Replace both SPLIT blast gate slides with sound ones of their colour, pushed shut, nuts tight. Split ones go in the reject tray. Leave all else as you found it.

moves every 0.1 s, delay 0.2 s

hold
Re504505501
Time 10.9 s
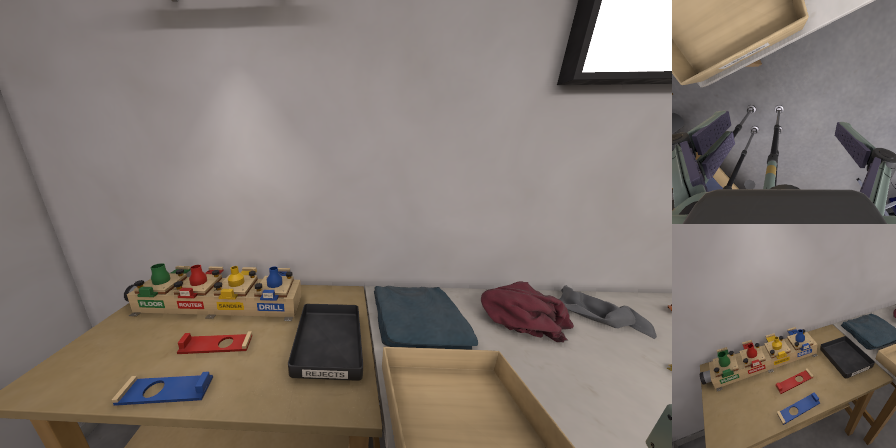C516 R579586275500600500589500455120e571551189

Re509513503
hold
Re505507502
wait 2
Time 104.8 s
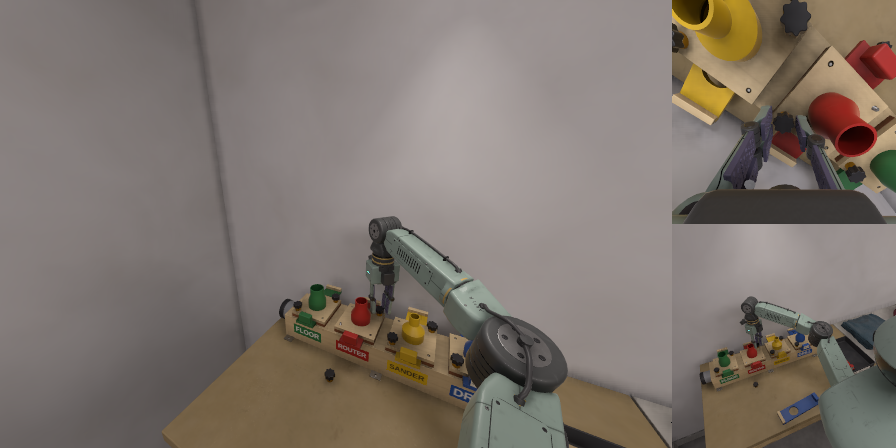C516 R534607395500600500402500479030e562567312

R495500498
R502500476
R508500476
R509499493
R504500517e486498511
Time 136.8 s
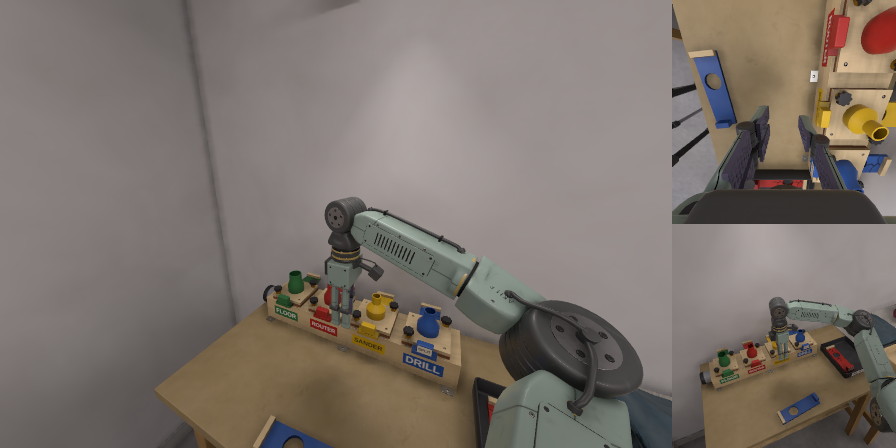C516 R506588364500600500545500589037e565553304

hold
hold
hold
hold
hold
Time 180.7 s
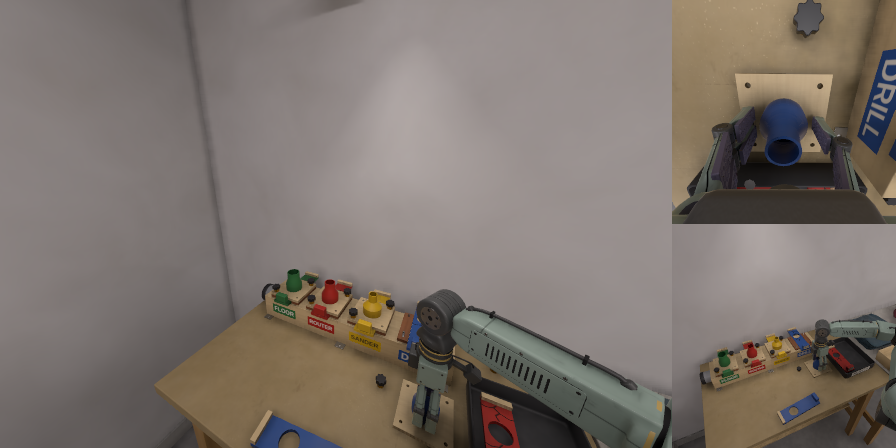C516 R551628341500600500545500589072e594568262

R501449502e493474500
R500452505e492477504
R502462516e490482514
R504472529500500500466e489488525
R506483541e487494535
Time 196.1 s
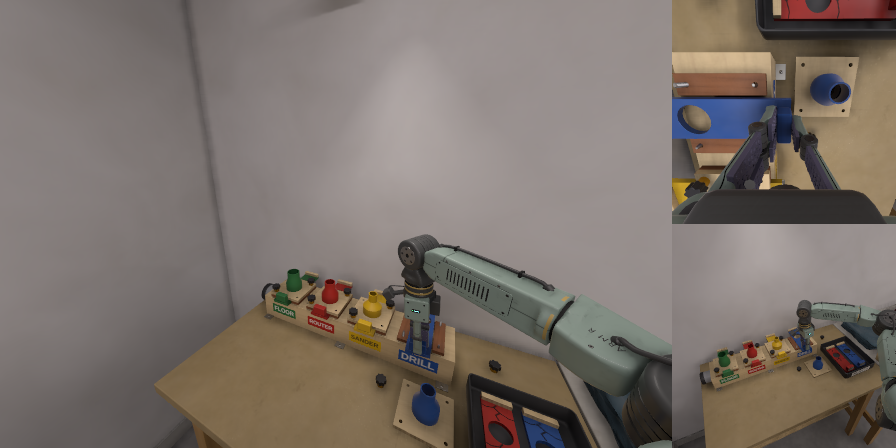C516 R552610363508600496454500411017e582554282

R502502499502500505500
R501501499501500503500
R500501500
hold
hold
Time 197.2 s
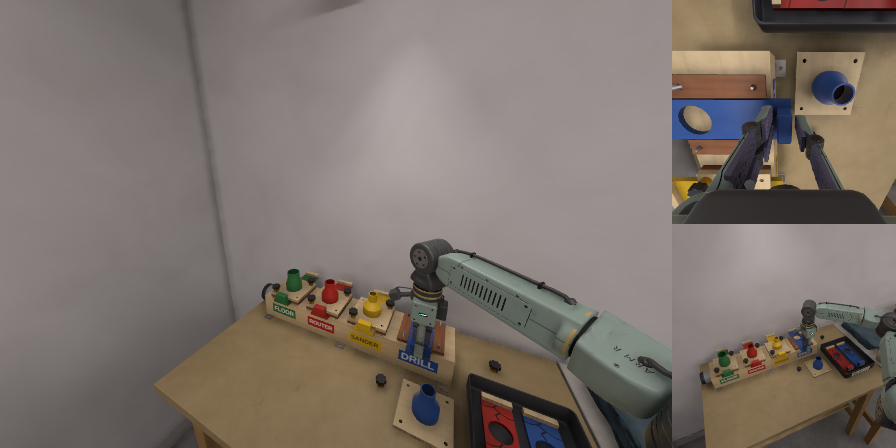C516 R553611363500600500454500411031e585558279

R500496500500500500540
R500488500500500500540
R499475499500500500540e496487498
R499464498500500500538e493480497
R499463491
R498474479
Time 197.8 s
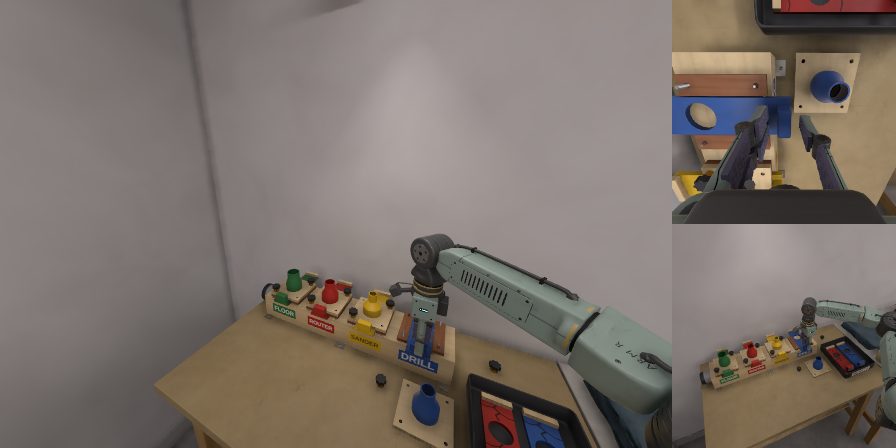C516 R553607363500600500454500411044e584555279

R497490468500500500500
R496505462
R497520464
R498532470e512511474
R498535479e510512482
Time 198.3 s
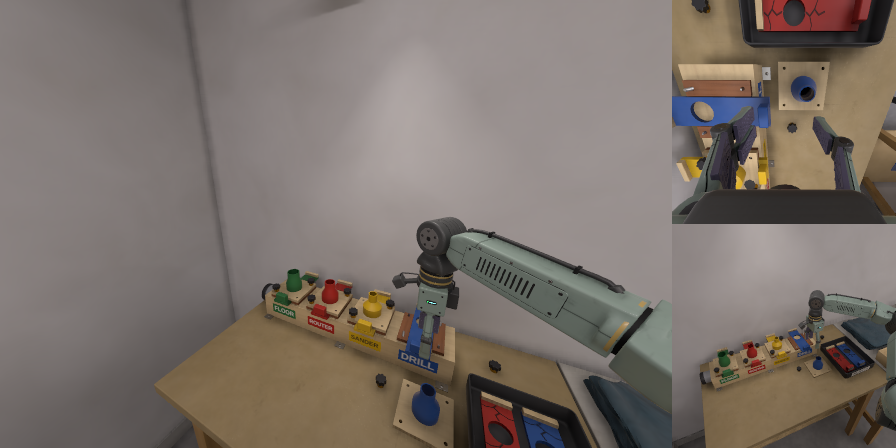C516 R551596351501600501454501411074e586550269

R498532488e508513490
R499522494e505509496
hold
hold
hold
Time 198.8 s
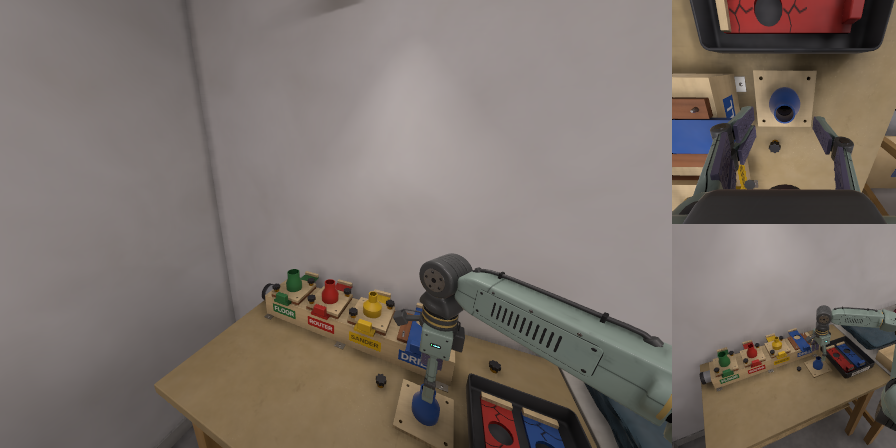C516 R550612341500600500454500411074e590556260

R500500500
R500504500
R500510500
R501519500
R501528500
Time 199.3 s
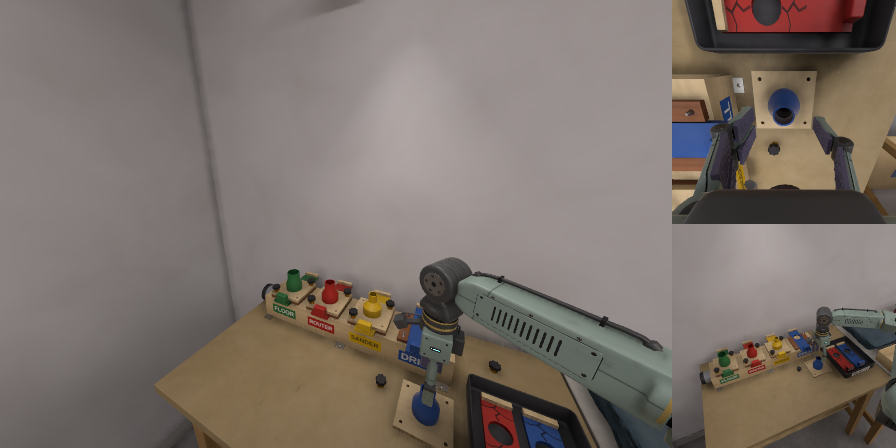C516 R551613341500600500454500411074e591556260

R501534500
R500533500e504513500
R500527500
R500518499
R500510500
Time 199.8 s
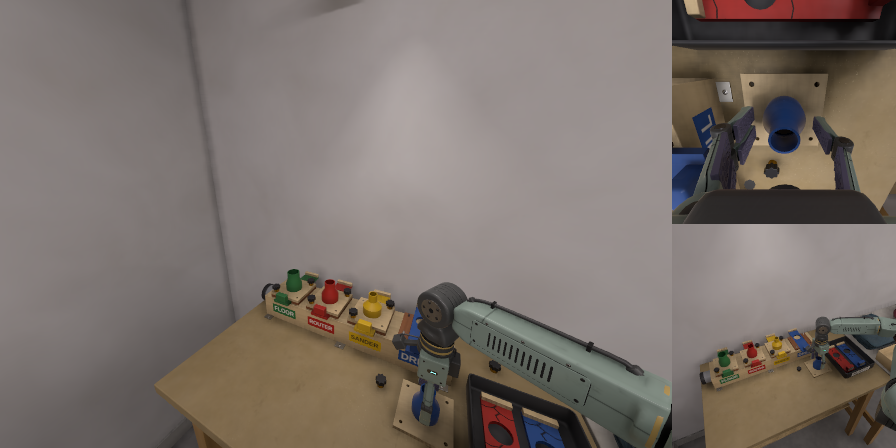C516 R551629341500600500454500411074e593563261

R500505500
R500501500
hold
R500499500500500500479
R500500500
hold
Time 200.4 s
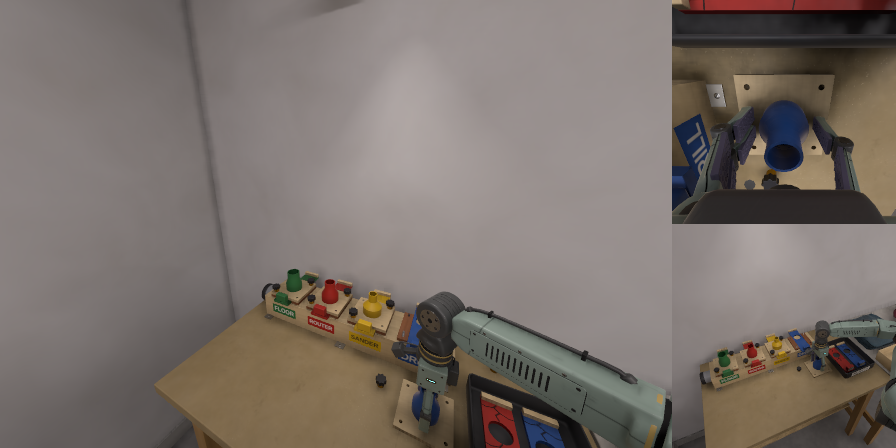C516 R551632341500600500454500411074e593565261

hold
hold
hold
hold
R500500500500500500496
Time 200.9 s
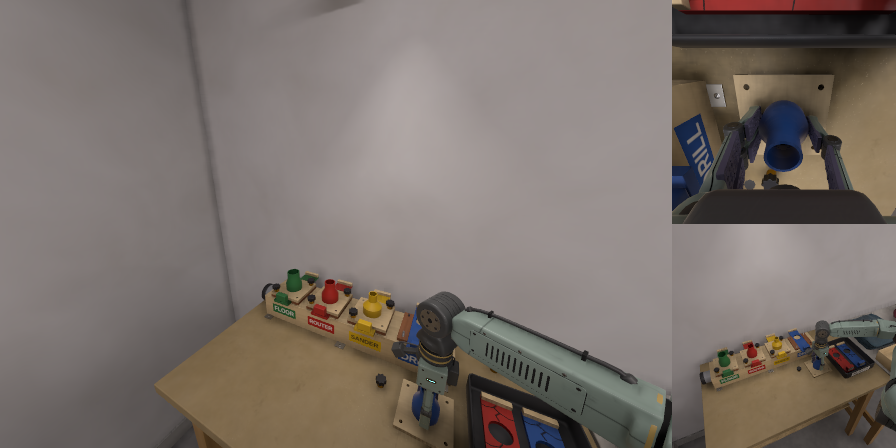C516 R551631341500600500454500411056e593565261

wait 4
R500490500
R500479500
R500464500
R500455500e494478497
R500448500e492474497
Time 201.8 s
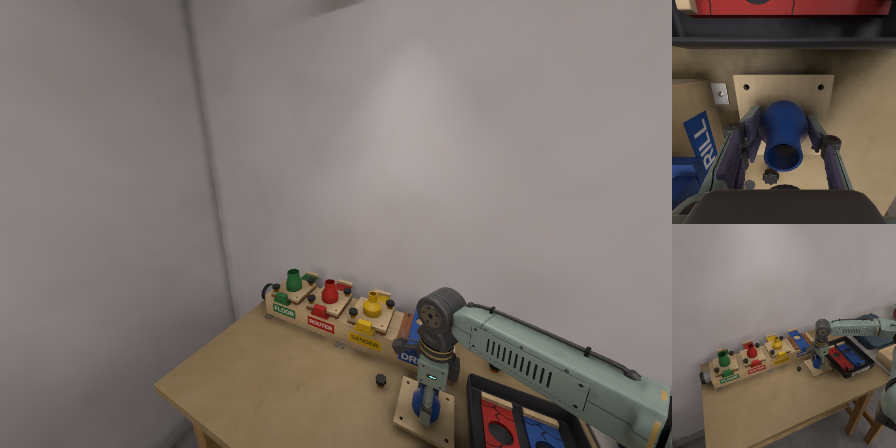C516 R551628341500600500454500411056e593563261

R500448500e492476498
R500447501e491477499
R501450503e491479502
R503458511e490483510
R506469522e489488519
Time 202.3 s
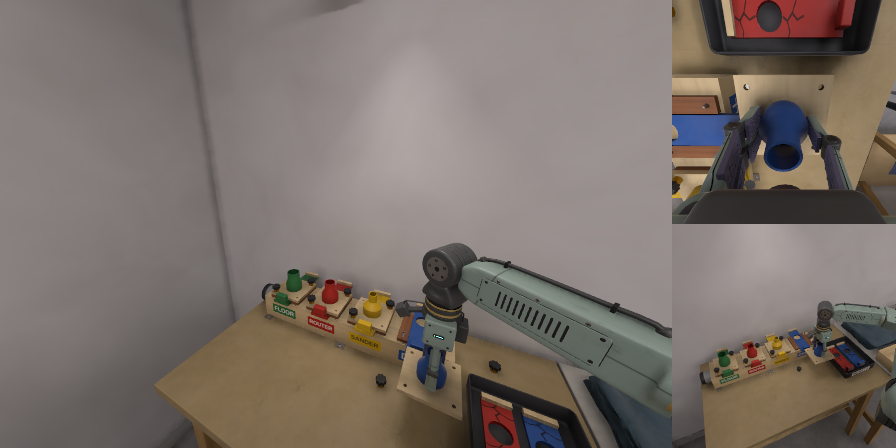C516 R551602341500600500454500411056e589552260

R509485536e489496529
R512498545e489502536
R514506549e488506539
R514508549e487509539
R514509549e484509539
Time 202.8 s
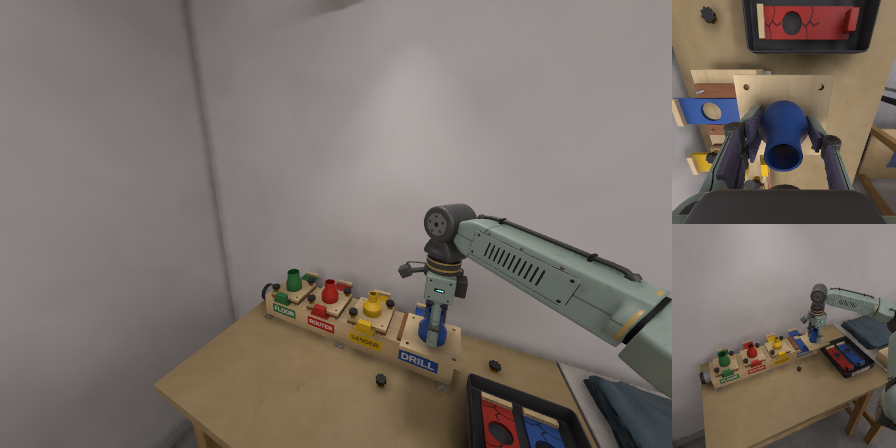C516 R555589357500600499454499411056e582548275

R513512547
R510522538
R507530526
R504528513
R502520505
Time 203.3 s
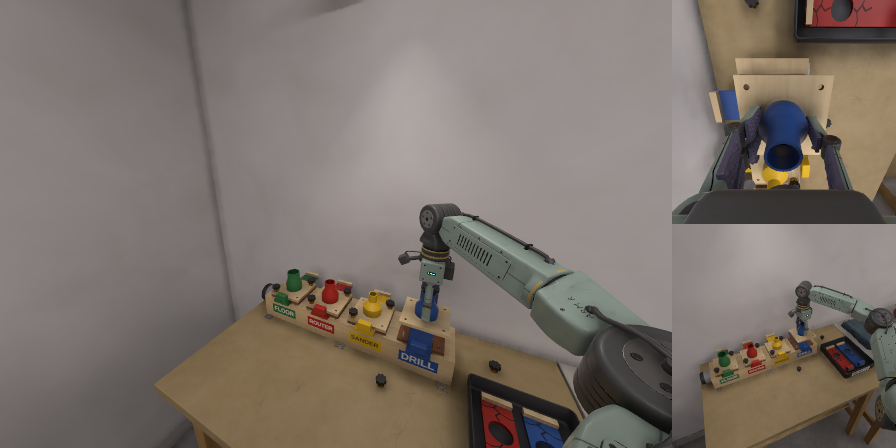C516 R561595378500600499454499411056e576553291

R500510501
hold
hold
hold
R500500499
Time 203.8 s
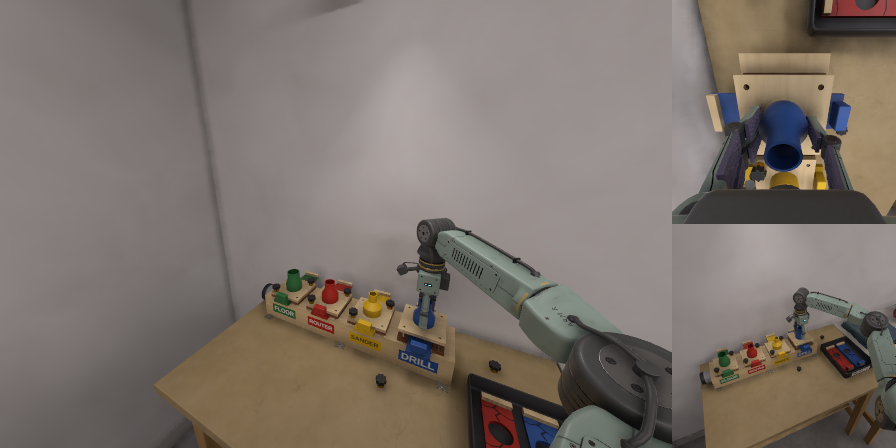C516 R562604381500600500454500411056e577558293

R500501499
R500502500
R500504500
R500505500
R500505500
R500504500
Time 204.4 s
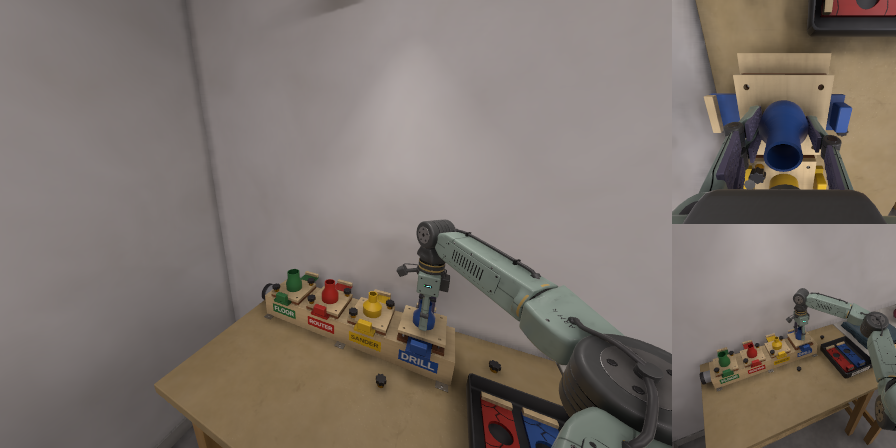C516 R562605381500600500454500411056e577558293

R500504500e501500497
R500504500e501500497
R500504500e501501498
R500505500e501501499
R500505500
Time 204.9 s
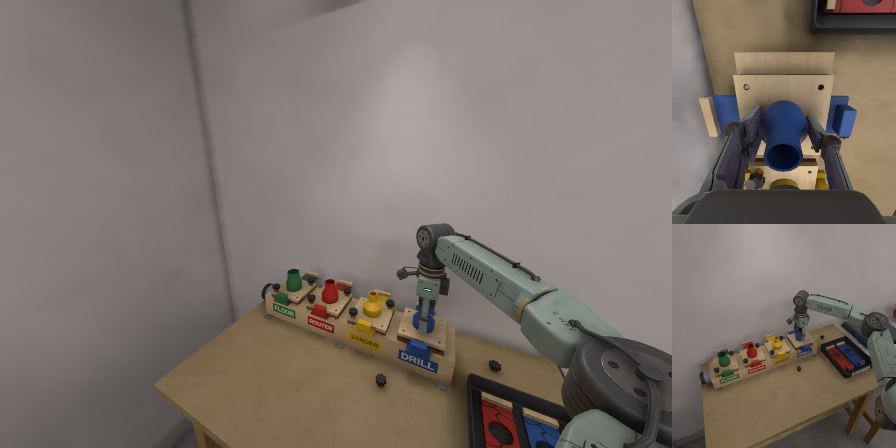C516 R562607381500600500454500411056e577559293

R500503500
hold
R500501500
hold
hold
R500501500500500500516
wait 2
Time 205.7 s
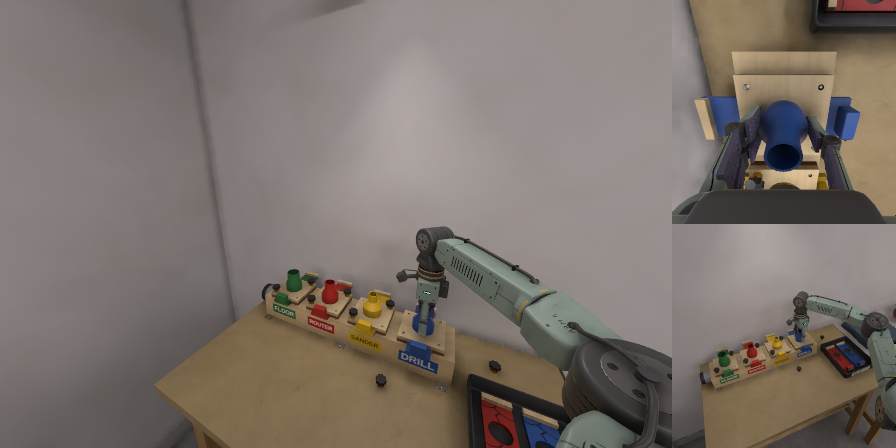C516 R562609381500600500454500411056e578559293

hold
hold
hold
R500495500
R500486500
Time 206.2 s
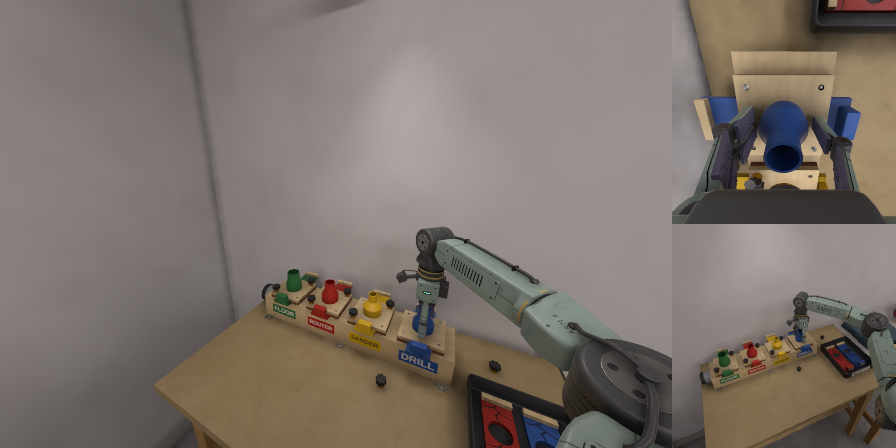C516 R562610381500600500454500411072e578560293

R500472500
R500460500
R505456499e489479501
R513463496500498500500
R525480493500496500500
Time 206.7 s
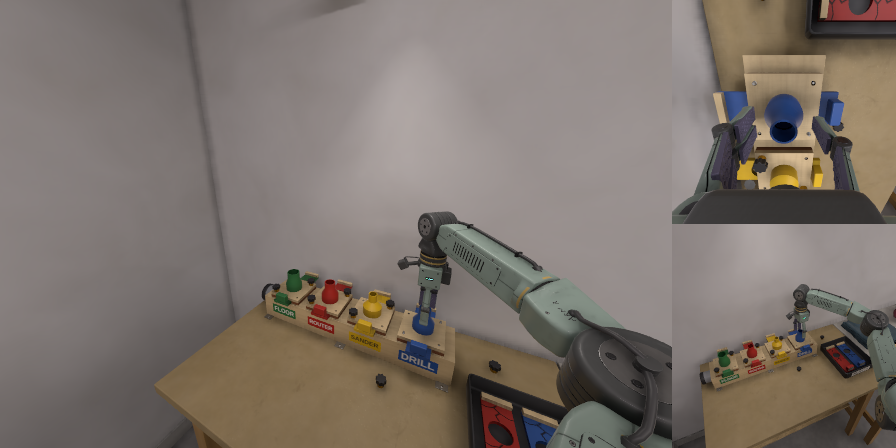C516 R562597381500600500454500411072e576556293

R536499490500495500500
R544514489500494500472
R546520488500494500500e515511486
R546521488500493500500e514512487
R544519488500493500500e512511488
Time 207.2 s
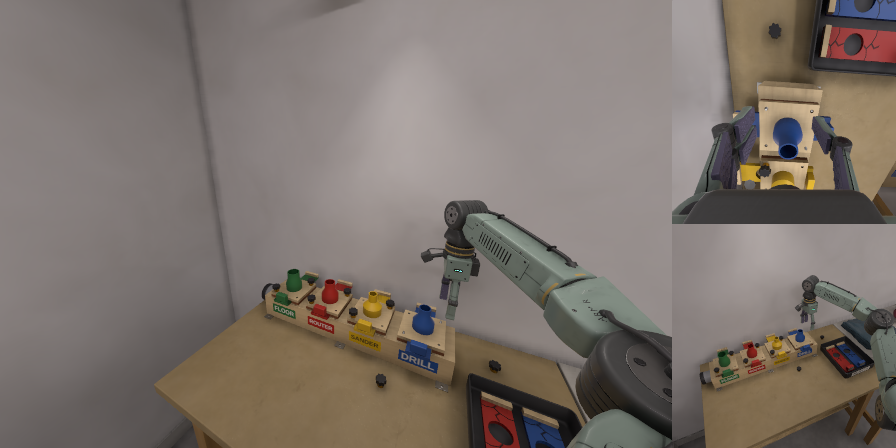C516 R579593376500600500462500408070e577553290

R545522488500494500500e511513489
R544525489500494500500e510514491
R538530490500495499500e510516492
R531536492500496499500e510519492
R522539494500497499500e509519493
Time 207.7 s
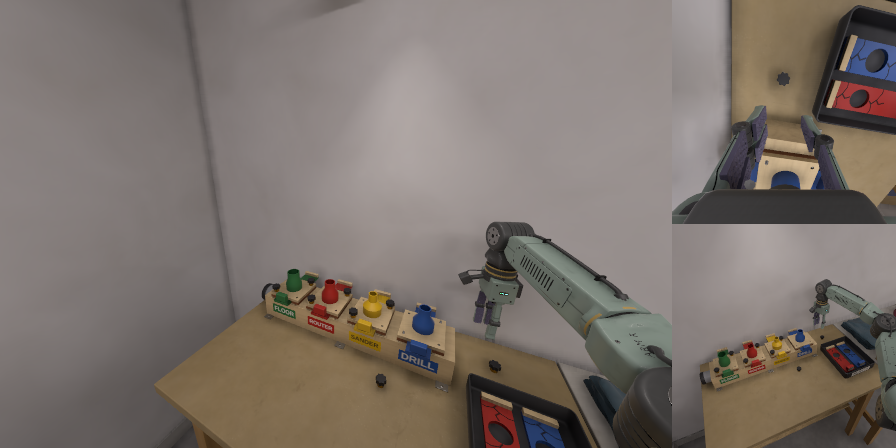C516 R603606370499600500473500404044e584562283

R512534497500498500500
R505523499
R501511499
hold
hold
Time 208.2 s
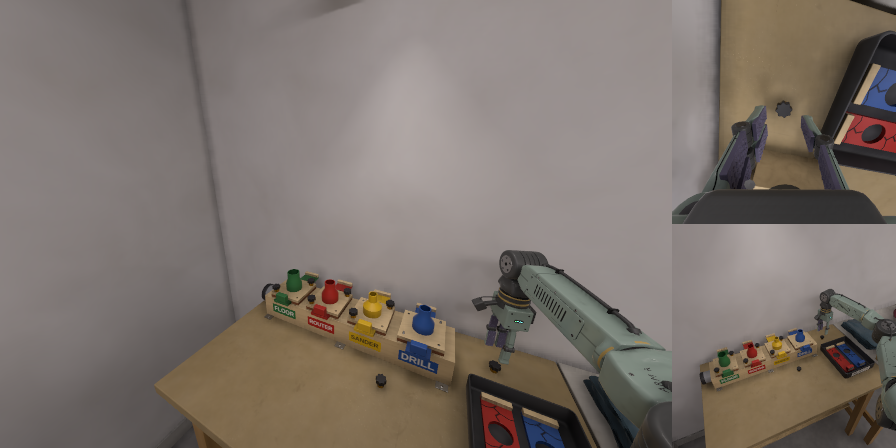C516 R609620368499600500476500403044e587569281

hold
R500506500
R501513500
R501521500
R500525500
